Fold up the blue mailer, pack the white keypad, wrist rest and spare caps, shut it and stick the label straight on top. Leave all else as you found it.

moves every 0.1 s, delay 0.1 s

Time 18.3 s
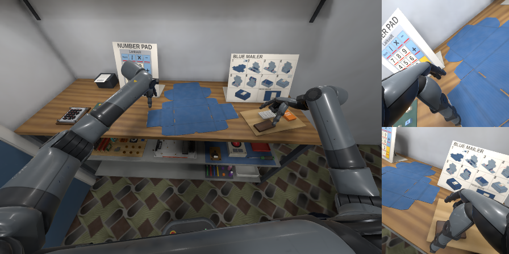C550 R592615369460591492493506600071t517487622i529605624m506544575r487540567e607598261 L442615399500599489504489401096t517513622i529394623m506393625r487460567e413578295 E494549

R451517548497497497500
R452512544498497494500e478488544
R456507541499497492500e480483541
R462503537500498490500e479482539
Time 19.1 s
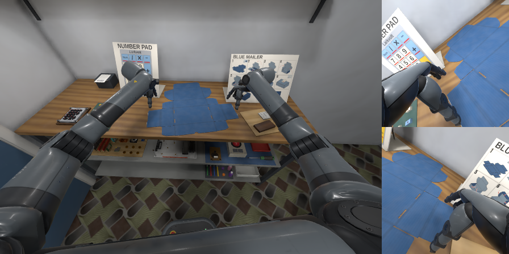C550 R558622403482597483487514598071t517487622i529605624m506544575r487540567e588585298 L442615399500599489504489401096t517513622i529394623m506393625r487460567e413578295 E494549

R489488521504500490500e486483517
R492488517503500491500e487485513
R495489513503500493500e490488511
R497491510503500494500e494490507
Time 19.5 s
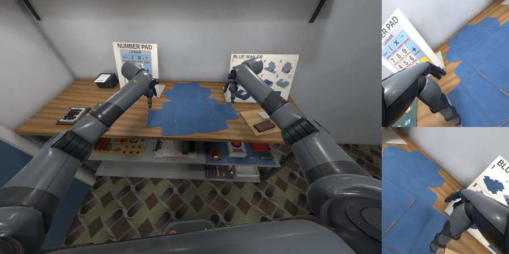C550 R554617412497599487489512599071t517487622i529605624m506544575r487540567e581577307 L442615399500599489504489401096t517513622i529394623m506393625r487460567e413578295 E494549

R499494506
R500496503
hold
hold
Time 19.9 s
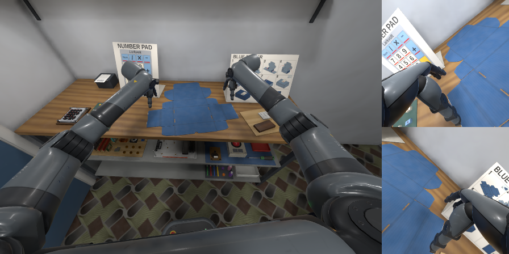C550 R554615415501599489489511599071t517487622i529605624m506544575r487540567e579574309 L442615399500599489504489401096t517513622i529394623m506393625r487460567e413578295 E494549

R499502500i500498501 L500502500t500499500m500501500
R499515502t500501500i499495501 L499515504i500502501
R499530504500500499500t500506502i499490503r500500499 L498529508t500491503i500505502m500505501r500500499
R500543506t500503501i500498501r500501500 L498542511t500496502i500502501m500502500r500500501
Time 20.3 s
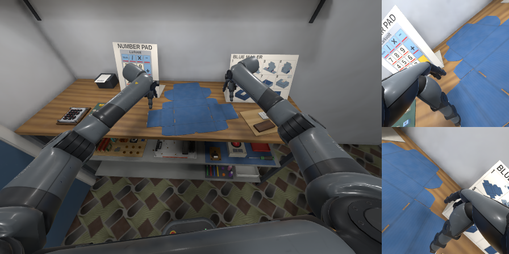C550 R554619416501599489489511599069t517487622i529601625m506544575r487540567e578575310 L441620400500599489504489401096t517512622i529395624m506394625r487460567e414579296 E494549

R500546506t500503501r500500501 L499546511t500494502i500501500m500502500r500500501
R500536503r500500501 L500536506t500487502i500505501m500506500r500500498
R500521500 L500521502t500499500i500501500m500501500r500500499
R500514498 L499514500t500505499m500500499
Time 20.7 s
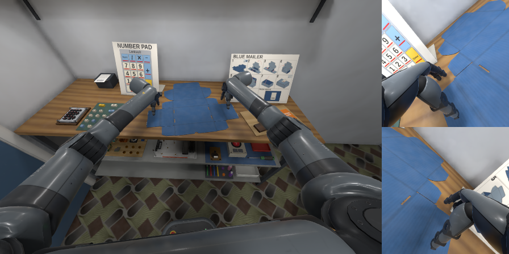C550 R554636417501599489489511599064t517491623i529601625m506544575r487540567e572579309 L441636403500599489504489401084t517500625i528400625m506399625r487460566e420582296 E494549

R500513499 L500513500r500500501
R500513500 L500513501
R500511501 L500511501m500500501
L500510499
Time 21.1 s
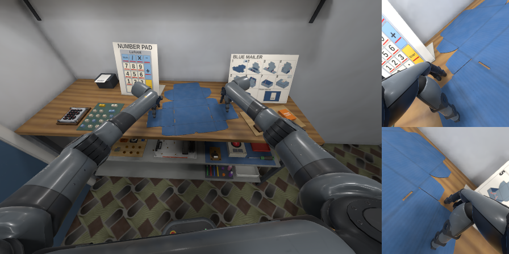C550 R554641417501599490489510599065t517491623i529601625m506544575r487540567e570581310 L441641405500600490504490401092t517508623i529399625m506400623r487460566e423584297 E494549

Lm500497502
Ri500499500
Lm500497501
R500504500 L500509499m500496501
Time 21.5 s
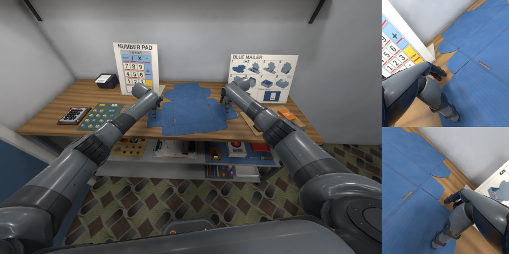C550 R554641418501600491489509599065t517492623i529601625m506544575r487540567e569581311 L441641405500600492504492400092t517508623i529399625m506401624r487460566e422584297 E494549

R500504496 L500508496m500495501
R501504491i500498500 L501506492
R502503482i500496501 L501504488m500496501
R502503472e534513478 L502503486497501499500
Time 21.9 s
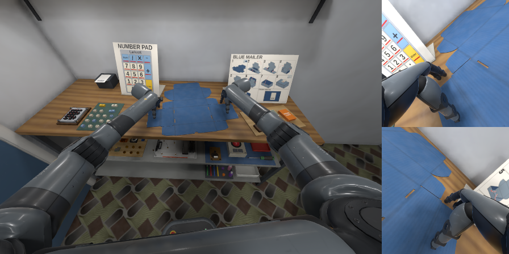C550 R554641414501600491489509599066t517492623i529603624m506544575r487540567e573583308 L441640403500600492504492400095t517508623i529399625m506394624r487460566e421585296 E494549

R502503466 L502503481497502499500m500504501
R501503463i500494502 L500502476497502500500m500507501
R500502463i499493502 L498503473498503500500m500508501
R499503463 L497503470498504499500m500507501
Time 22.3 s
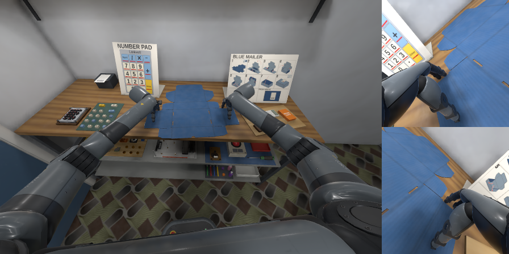C550 R554641400501600491490509599065t517492623i529603624m506544575r487540567e587589297 L442640394499600491501491400095t517508623i529398624m506394625r487460566e413589290 E494549

R499503463 L496503469498505499500m500506501e475507478
R500503462i500495501 L495503468498505500500m500506501
R500503462 L495503468498504500500i500502501m500505500
R500503463i500495501 L496503469497504500500
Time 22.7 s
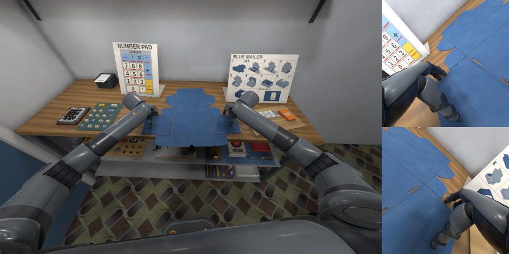C550 R554641384501600492490508599064t517492623i529601625m506544575r487540567e598592286 L440640381499600492494492400094t517508623i529397624m506398625r487460566e403593280 E494549

R500504466 L497503472497504500500
R500504470e514497481 L497503476
R500504476 L498504481498501500500
R500504482 L499504486i500502500m500501500
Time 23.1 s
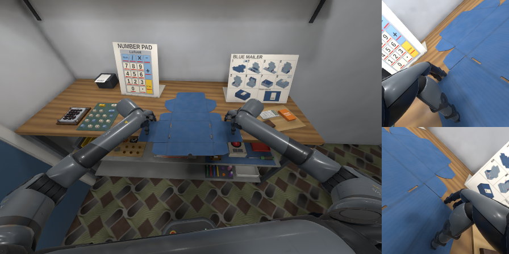C550 R554641371501600492490508599064t517492623i529601625m506544575r487540567e605592276 L439640370499600491490491401092t517508623i529398625m506400625r487460566e396595271 E494549

R500504490 L500504492
hold
Lm500500501
Ri500494502 L500503499m500499500
Lt499505499i501494498m500492500
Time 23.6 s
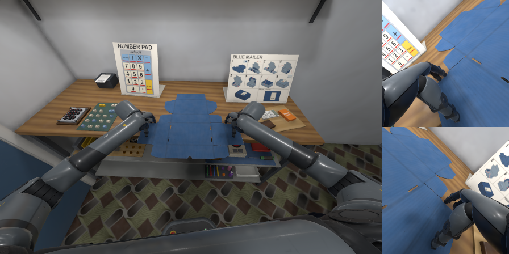C550 R554641368500600491490509599065t517492623i529601625m506544575r487540567e607592272 L439640368499600491490491401092t517508623i529398624m506400625r487460566e395596268 E494549

Li501489496m500487498
Li501492497m500487498
Li501494497m500487497
Li501495497m500487496
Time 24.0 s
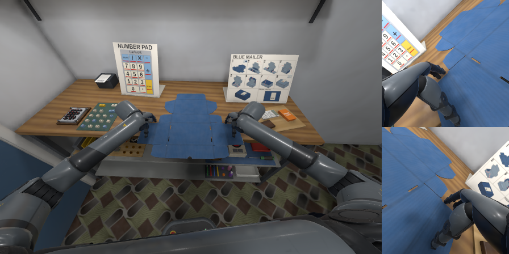C550 R554641368500600491490509599064t517492623i529601625m506544575r487540567e607592273 L439640368499600491490491401096t516513622i530389621m506390623r487460566e395596268 E494549

L499502500i501494496m500487495
Li501492495m500487494
Li501490494m500487493
Li501488493m500488493
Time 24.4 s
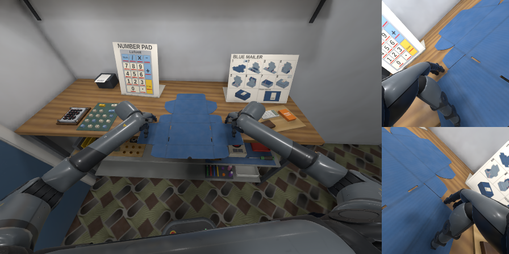C550 R554641368500600491490509599064t517492623i528600625m506544575r487540567e607592272 L439641367499599490490490401096t516513621i530382617m506374618r487460566e395596268 E494549

Li501489492m500491495
Li501491493m500494497
Li501493493m500496498
Li501492492m500496498
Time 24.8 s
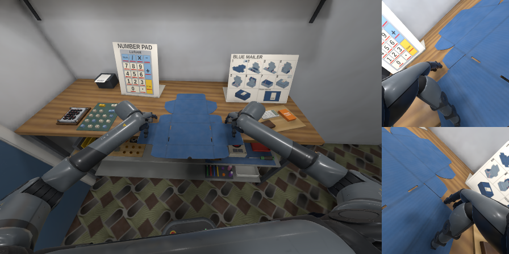C550 R554641368500600491490509599064t517492623i528600625m506544575r487540567e607592272 L439641367499599490490490401096t516513621i532368608m506361611r487460566e395596268 E494549

R501502498 L500499501i501493492m500496498
R501497500 L500491503i501493493m500496498
R500490502499499499500 L501482503501501500500m500497498
R498488503500492500500i500497500 L502478495503505499500m500496497
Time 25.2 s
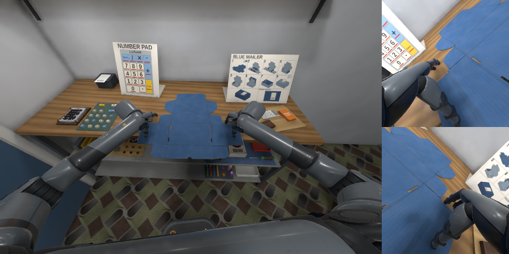C550 R554641368501600490490510599063t517492623i528599626m506544575r487540567e607591272 L439639368499599489490489401096t516513621i533359598m506356608r487460566e395595269 E494549

R493489502500483501500i500503499 L504480482506509498500
R479493500501477501500i501505499 L511490463508511497500m500497498
R464496500502473501500 L517500447508512497500m500497498
R454499500502473501500 L520506441508512497500m500497498
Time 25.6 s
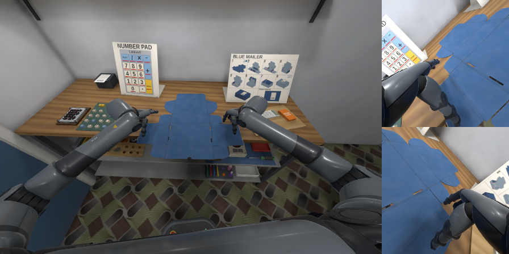C550 R550636369502600491468509594064t517492623i528599626m506544575r487540567e607588275 L441632360501600498478498402096t516513621i533357596m506351605r487460566e389594260 E494549

R449500501502475501500 L521508441507511497500m500497497e485500449
R447501501501477501500 L522510441507510498500e489498450
R448500502501476502500 L523512442507511498500e494498449
R451500504502474502500 L524512444507512497500
